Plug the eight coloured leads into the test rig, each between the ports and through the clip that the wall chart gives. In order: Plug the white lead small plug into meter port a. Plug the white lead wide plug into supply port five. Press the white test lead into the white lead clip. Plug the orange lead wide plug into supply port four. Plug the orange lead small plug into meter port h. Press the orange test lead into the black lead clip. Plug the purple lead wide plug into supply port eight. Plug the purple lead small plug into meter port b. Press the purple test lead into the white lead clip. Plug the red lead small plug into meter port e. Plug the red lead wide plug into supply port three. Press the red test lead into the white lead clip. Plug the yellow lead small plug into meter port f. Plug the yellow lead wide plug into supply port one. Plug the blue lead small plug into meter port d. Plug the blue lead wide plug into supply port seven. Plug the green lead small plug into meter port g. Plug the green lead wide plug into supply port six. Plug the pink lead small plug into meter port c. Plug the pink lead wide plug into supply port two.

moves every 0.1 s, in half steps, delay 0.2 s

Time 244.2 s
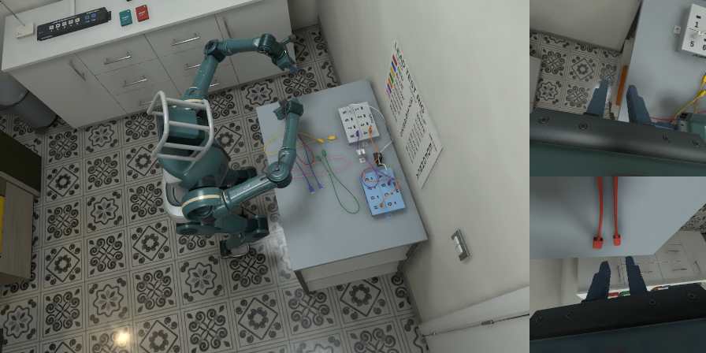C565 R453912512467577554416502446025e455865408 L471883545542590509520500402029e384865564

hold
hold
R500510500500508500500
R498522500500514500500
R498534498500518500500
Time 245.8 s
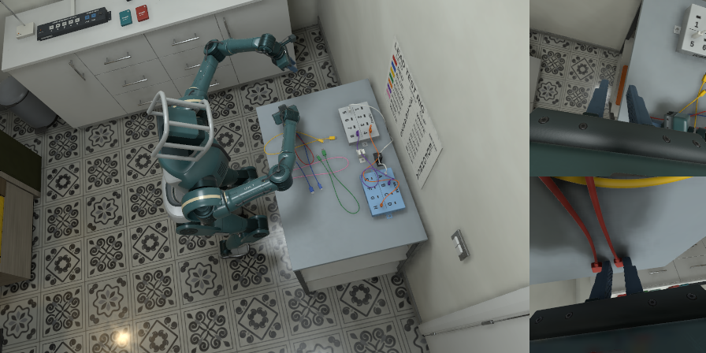C565 R452922513474577559409501459014e456868407 L471883545542590509520500402029e384865564

R498504500500500502500
hold
hold
R498496500498498498500
R498484500500496492500
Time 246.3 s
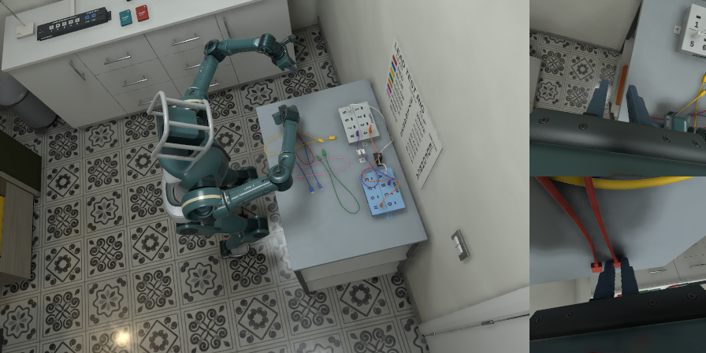C565 R452922513474576559409500459011e456868406 L471883545543590509520500402029e384865564

R500462500503492484500
R504442499505488476500
R507420497504482468500
R507404497504478460500
R507390495503476456500
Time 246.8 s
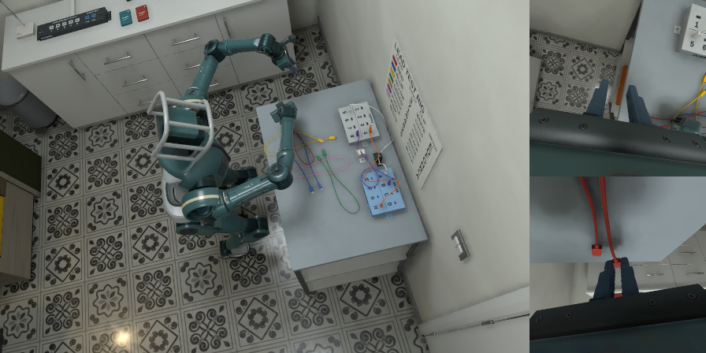C565 R452913512480578559413513453011e456862406 L471883545542590509520500402029e384865564

R509386494503476454500
R510382490502474451500
R511384488500474451500
R513382484498474451500
R514384482497474453500
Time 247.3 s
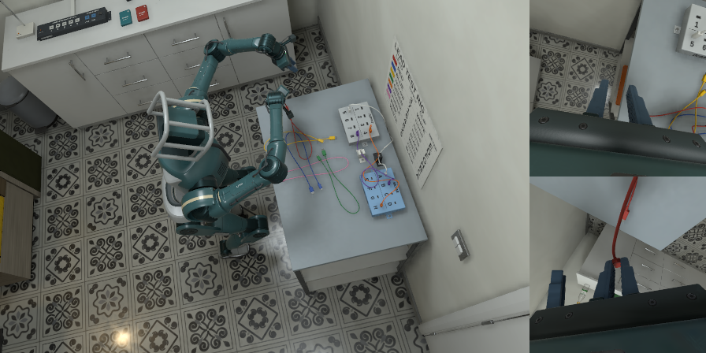C565 R454884510500581558438546436011e452841403 L471883545542590509520500402029e384865564

R515382478495474452500
R515382477494474452500
R515384475492474451500
R518384471490476451500
R519384467488476451500
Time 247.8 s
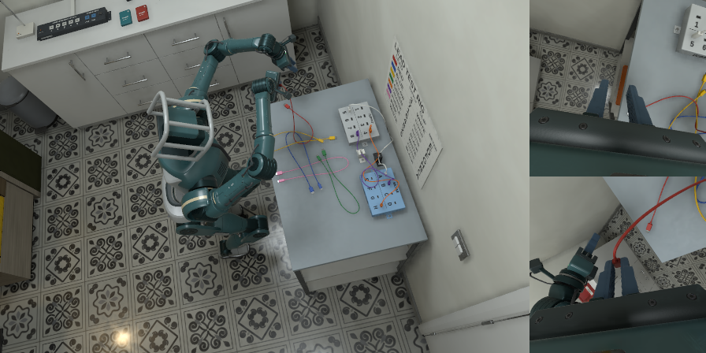C565 R457854505522579557479561424011e445824399 L471883545543590509520500402029e384865564

R519386465487476452500
R520388461485476454500
R521388457483478452500
R522388453481480451500
R522390451481480453500
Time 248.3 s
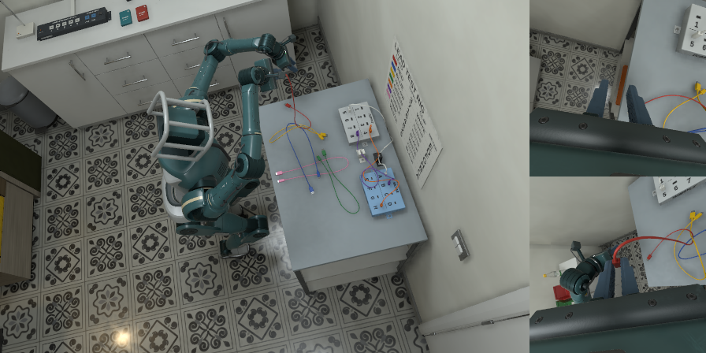C565 R462824496542572555521551417011e436813396 L471883545542590509520500402029e384865564

R525392446479480453500
R528394442477480452500
R527398438477482452500
R528402434475484454500
R531406429473484454500
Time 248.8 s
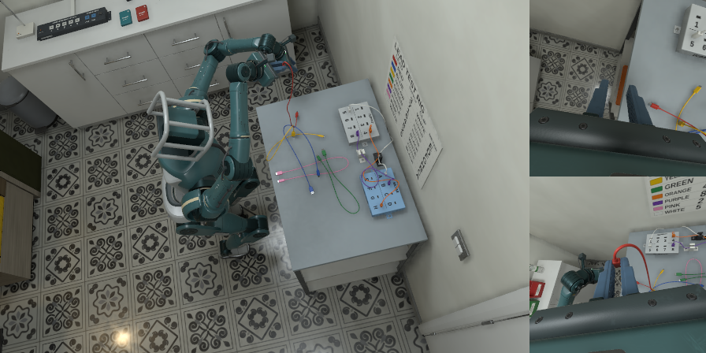C565 R468795482561560552552519417011e428805391 L471883545543590509520500402029e384865564

R529414426473486454500
R530424424473486454500
R529434426470488455500
R528446432472490459500
R525456440473492462500e491494455
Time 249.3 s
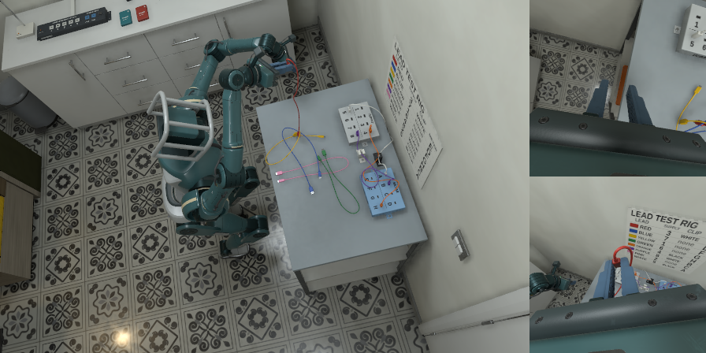C565 R476773463576544548562476425011e423801383 L471883545543590509520500402029e384865564

R522466443479496471500e494498458
R519474449486498481500e499502465
R515482458492498488500
R513488466
R509492475
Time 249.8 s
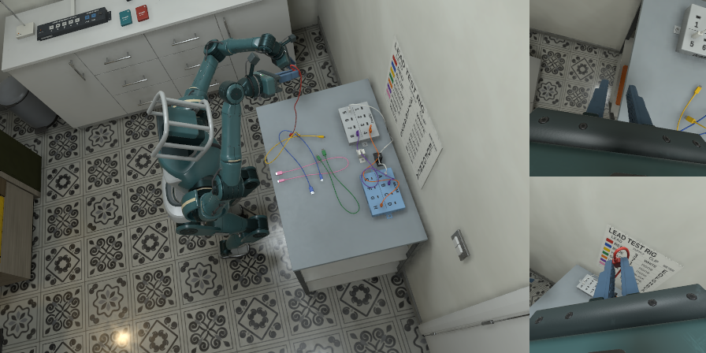C565 R481763448583532545555447436011e422800373 L471883545543590509520500402029e384865564

R505494485
hold
hold
R500500500
hold
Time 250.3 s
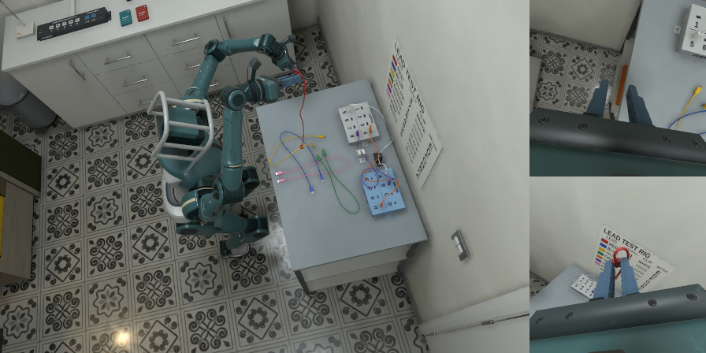C565 R483762443584531545555446436011e423801370 L471883545542590509520500402029e384865564

hold
hold
hold
hold
hold
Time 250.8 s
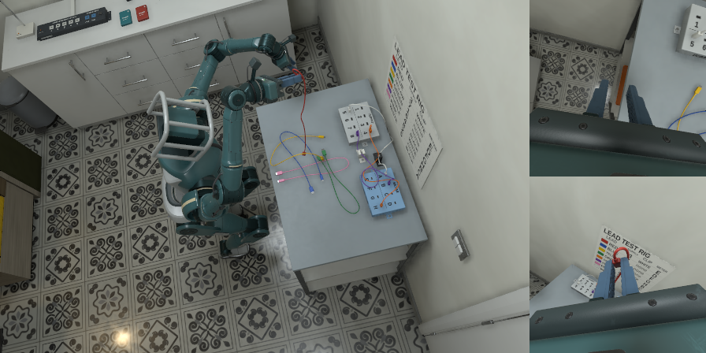C565 R483762443584531545555446436011e423801370 L471883545543590509520500402029e384865564

hold
hold
hold
hold
hold
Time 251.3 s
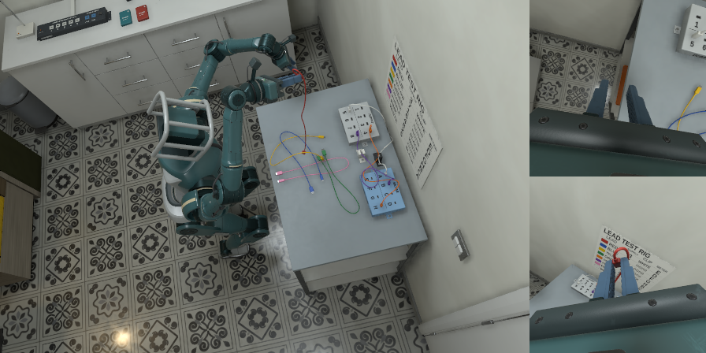C565 R483762443584531545555446436011e423801370 L471883545543590509520500402029e384865564

hold
hold
R500510502
R499522506
R498538512
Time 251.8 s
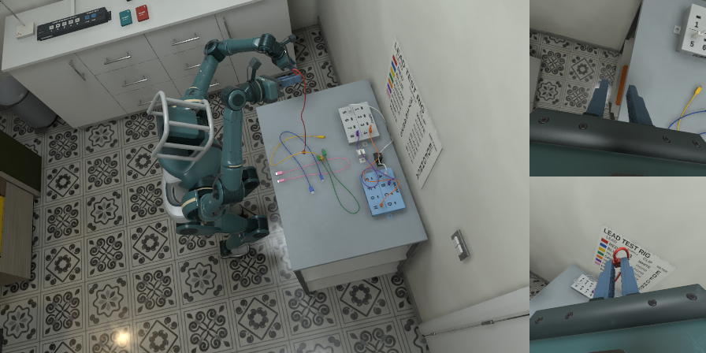C565 R483762443584531545555446436011e423801370 L471883545543590509520500402029e384865564

R496552522
R493558535
R490556551
R483542572
R482528588
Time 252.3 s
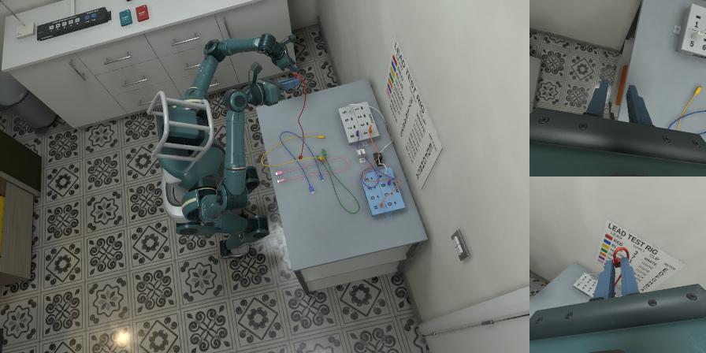C565 R482773449584531545554446436011e425803366 L471883545542590509520500402029e384865564

R479516602
R478508608
R479502602
R482500590
R486500569
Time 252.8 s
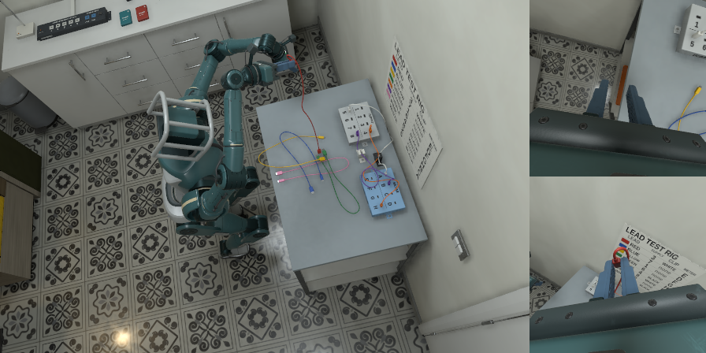C565 R477779473584532544554446436011e424801382 L471883545542590509520501402029e384865564

R490498547
R496490518
R501482494
R505470476
R507460467
